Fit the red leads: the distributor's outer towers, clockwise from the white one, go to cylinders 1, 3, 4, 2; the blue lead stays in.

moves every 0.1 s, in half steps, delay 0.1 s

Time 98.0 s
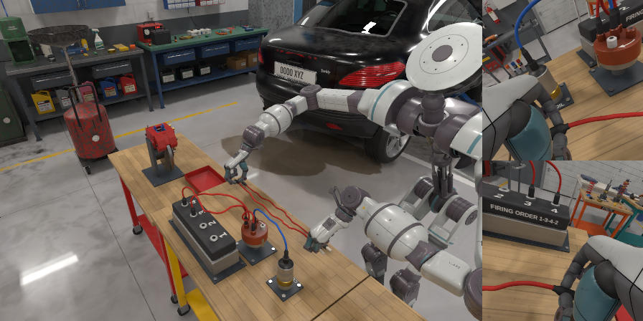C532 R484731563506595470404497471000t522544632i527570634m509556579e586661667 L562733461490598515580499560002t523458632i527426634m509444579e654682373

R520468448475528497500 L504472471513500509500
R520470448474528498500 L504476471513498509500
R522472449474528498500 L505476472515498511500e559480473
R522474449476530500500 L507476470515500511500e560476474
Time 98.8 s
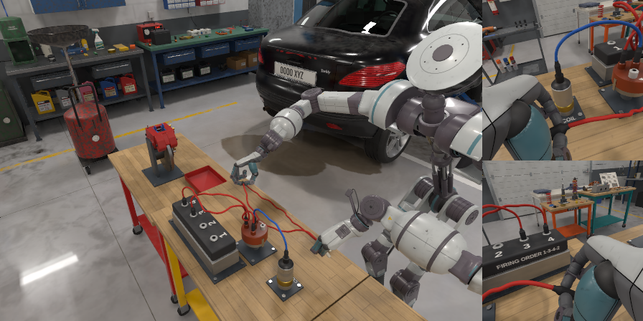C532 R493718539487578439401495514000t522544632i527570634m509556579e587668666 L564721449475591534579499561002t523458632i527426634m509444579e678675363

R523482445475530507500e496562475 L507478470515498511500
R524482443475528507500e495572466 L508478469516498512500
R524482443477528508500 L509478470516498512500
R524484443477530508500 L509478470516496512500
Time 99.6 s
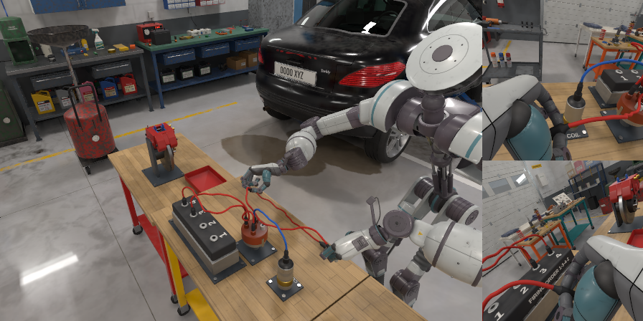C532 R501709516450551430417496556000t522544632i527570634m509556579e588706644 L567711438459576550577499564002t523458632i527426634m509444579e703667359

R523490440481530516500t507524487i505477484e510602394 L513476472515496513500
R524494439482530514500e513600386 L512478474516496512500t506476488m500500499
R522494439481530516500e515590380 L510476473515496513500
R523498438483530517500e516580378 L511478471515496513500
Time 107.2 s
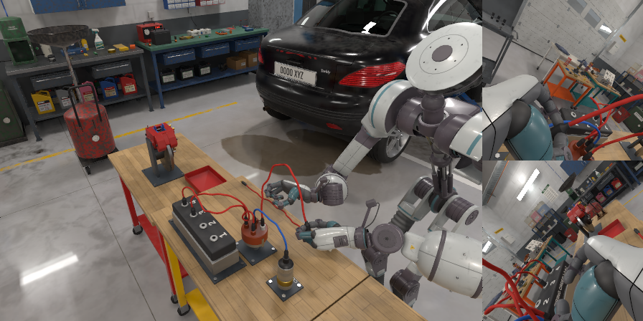C532 R519703499420524446444499583016t524533633i526584635m509555593e607743604 L541683442453536581586499551002t524458632i527426634m509444578e688665359

R466488554516468482500e461436615 L410462504517510510500
R466490554514468483500e462424618 L412464503516510509500
R466494554516468485500e466414619 L416472504517510507500
R467492550515470486500e471408612 L426472501514508508500
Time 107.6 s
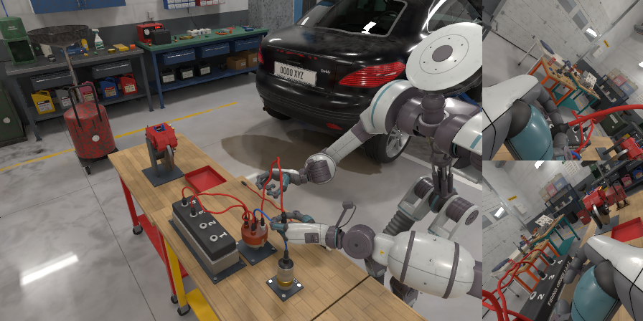C532 R513702509438539432426498567016t524533633i526584635m509555593e599728629 L522675444458522588590499543002t524458632i527426634m509444578e669654360

R469496547514472488500e476406601 L434482499511506505500
R470498548515472489500e479398598 L436484500509508504500e423436521
R468498551518470488500e479384601 L432486502509510504500
R463496555520466490500 L429490506509510501500
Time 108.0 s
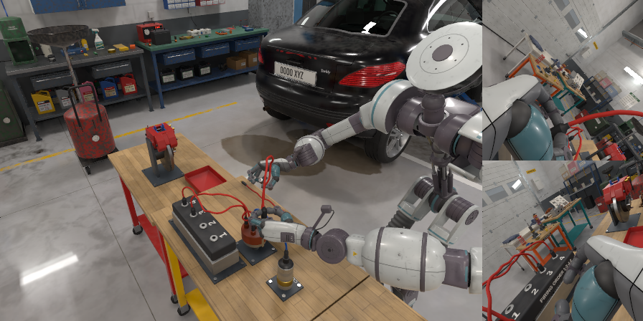C532 R507701519457552426413498550016t524533633i526584635m509555593e594707649 L507670445464512593593500536002t524458632i527426634m509444578e652640365

R462496556519466491500 L431494507509510501500
R463496557519466491500 L435500508506510502500
R466498557520466492500 L438506507506510502500
R465498556519466494500 L441508507506510502500
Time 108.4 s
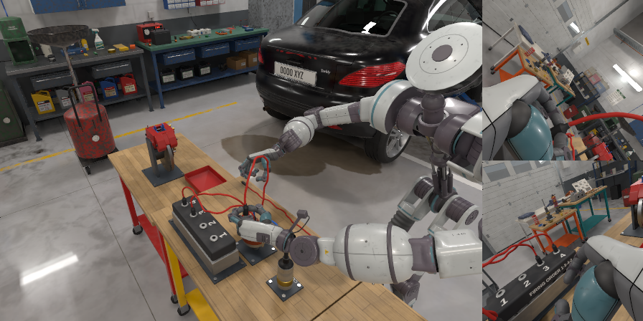C532 R501701530479565427404498526016t524533633i526584635m509555593e592679665 L493669447472506596596499528002t524458632i527426634m509444578e635633374

R465500556518466496500 L443514508504510501500
R465500559520466497500 L445520507503508502500
R465500559521466498500 L449524510503508502500
R466502557520466500500 L453532510503510500500
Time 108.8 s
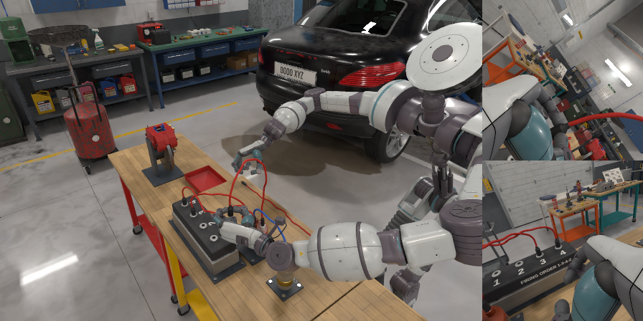C532 R496702540496574433400499504016t524533633i526584635m509555593e591663670 L483672448479503598598500521002t524458632i527426634m509444578e624634382

R466502554519466501500 L456536510502510501500
R467504555519466501500 L460550511502510501500
R470506552518466503500 L462560512503510500500e444548563
R471508551518466506500 L466572517503510500500e446558572
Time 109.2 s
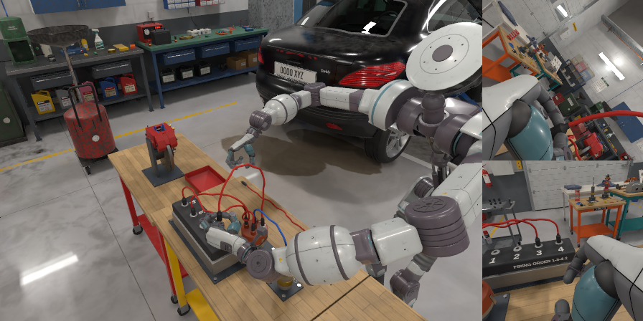C532 R490702552511583445402499479016t524533633i526584635m509555593e590658671 L474680450487501599599500513002t524458632i527426634m509444578e611641393

R472512549518466506500 L470584525502508501500
R475518541516472505500 L474590536500508500500
R482524529514480505500 L480586548500506500500
R489524515509488504500 L486568554500504500500
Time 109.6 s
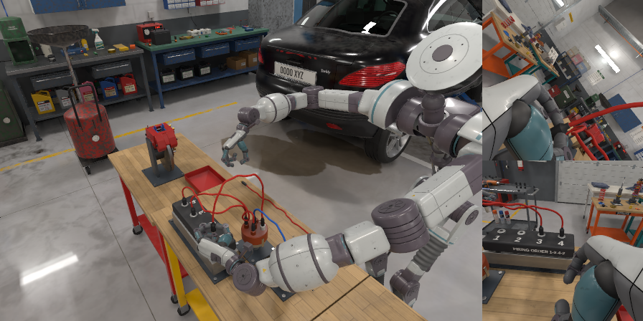C532 R484706564520590460411500455016t524533633i526584635m509555593e587663667 L467700457495500600600500505002t524458632i527426634m509444578e598660414

R496520505 L491546553
R500514500502500501500 L496522539
R501508498502500501500 L499508519
Lt506477489i505523485
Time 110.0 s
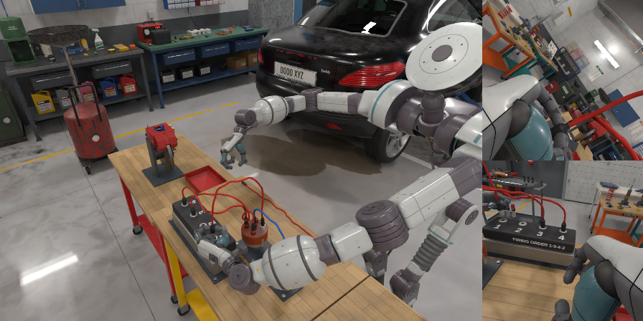C532 R483710565519591464412500452016t524533633i526584635m509555593e586664666 L465708466497500600600500503002t524458632i527426634m509444578e596666420

hold
hold
hold
hold
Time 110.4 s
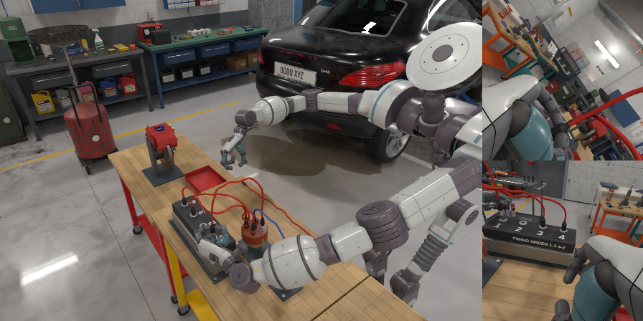C532 R483710565519591464412500452016t524533633i526584635m509555593e586664666 L465709466496500600600500504003t525458632i527426634m509444578e596666420

hold
hold
hold
L499506504
L499512509
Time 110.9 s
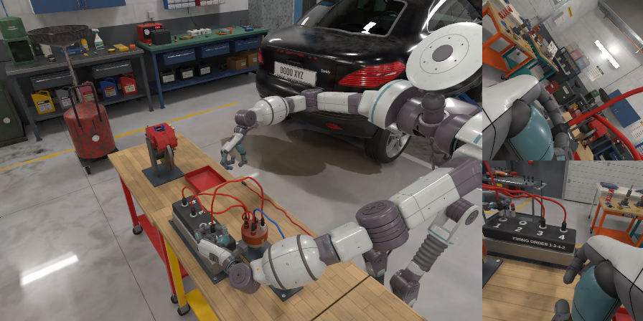C532 R483710565519591464412500452016t524533633i526584635m509555593e586664666 L465709466496500600600500504003t525458632i527426634m509444578e596666421

L500516507
L499512502
L498510499
L500510500497500500500
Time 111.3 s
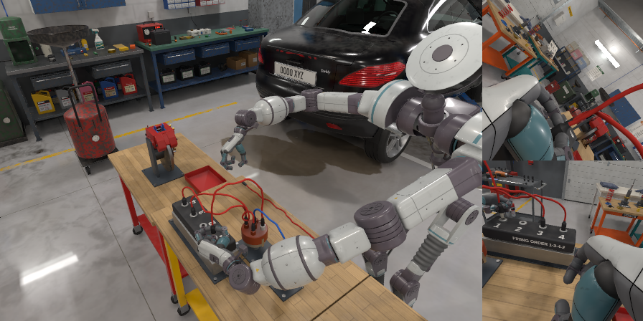C532 R483710565519591464412500452016t524533633i526584635m509555593e586664666 L465711468496500600600500504003t525458632i527426634m509444578e595668423

L500510503490500500500
L499508502486500499500
hold
L501502498496500499500
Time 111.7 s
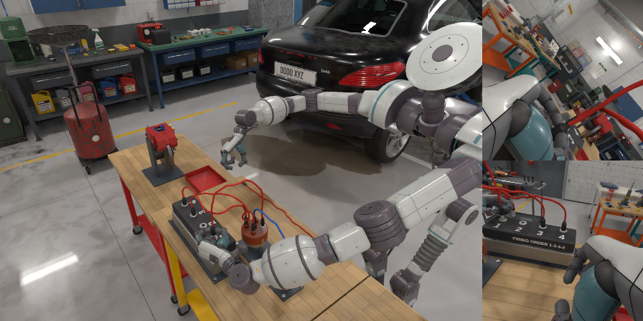C532 R483710565519591464412500452016t524533633i526584635m509555593e586664666 L465714468496506600600500504003t526458632i527426634m509444578e595667423

hold
hold
hold
hold
L500502500490500500500
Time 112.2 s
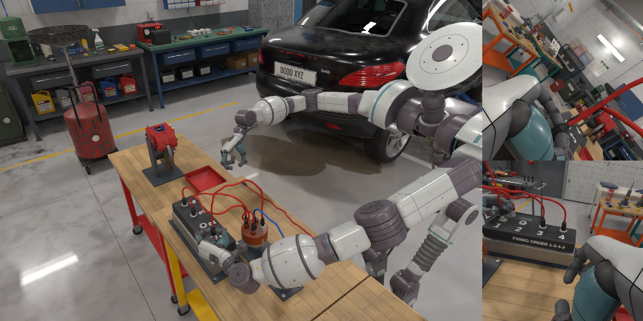C532 R483710565519591464412500452016t524533633i526584635m509555593e586664666 L465714468497507600600500503003t526458632i527426634m509444578e595667422

L500506497480500500500
L500508497476500500500e505474479
L501512498477500498500
L501518496481500499500
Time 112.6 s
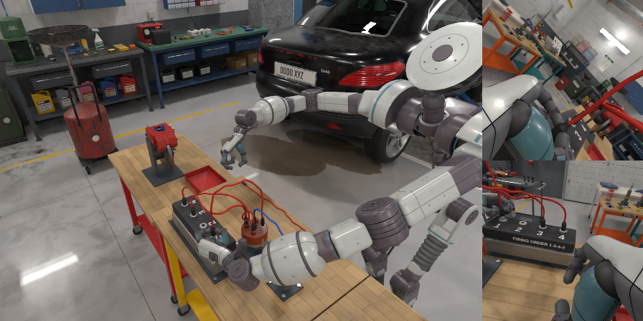C532 R483710565519591464412500452016t524533633i526584635m509555593e586664666 L465715468497518598600500503003t526458633i527426634m509444578e595662420

L501524496486500499500
L501526496
L501524498
L502524501
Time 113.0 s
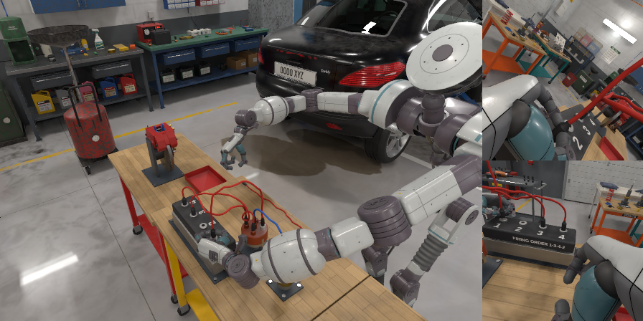C532 R483710565519591464412500452016t524533633i526584635m509555593e586664666 L465719467497528596600501503002t528458632i527426634m509444578e595661419

L502518501
L502518501
L502516501
L502506501t501477489i505524484
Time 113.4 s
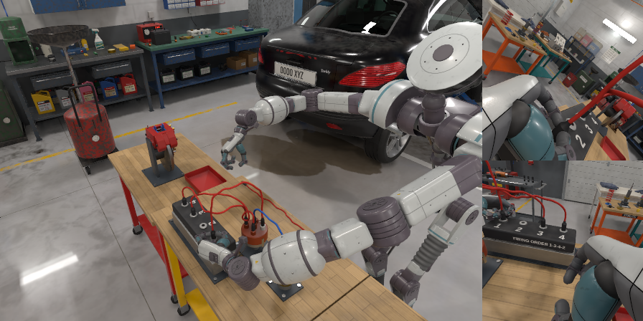C532 R483710565519591464412500452016t524533633i526584635m509555593e586664666 L465719467496528596600501503002t528458632i527426634m509444578e595662420

L502498501
L500494503
hold
hold
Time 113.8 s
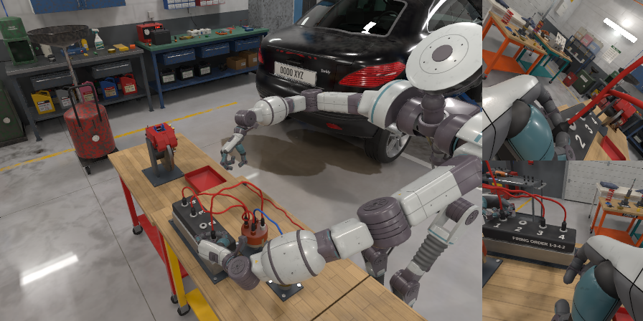C532 R483710565519591464412500452016t524533633i526584635m509555593e586664666 L465719467497528596600500503002t527458633i527426634m509444578e596661418

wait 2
L502498501
L502500501t501482492i504519488
Lt500494498i501507497
Lt500501500i500501500
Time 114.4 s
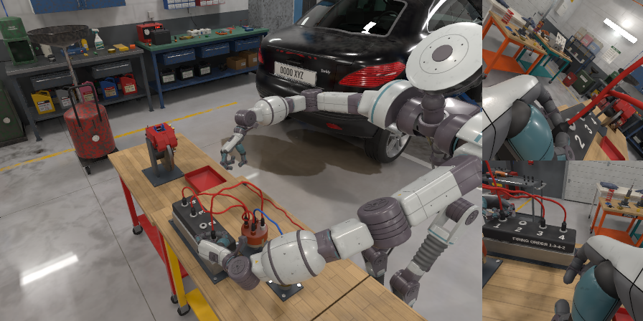C532 R483710565519591464412500452016t524533633i526584635m509555593e586664666 L465719467497527596600500503003t527458633i527426634m509444578e596661418

Li499500500
Li500499500
Lt500500499
Lt501502499i500497499
Lt500507500i499493499m500501504
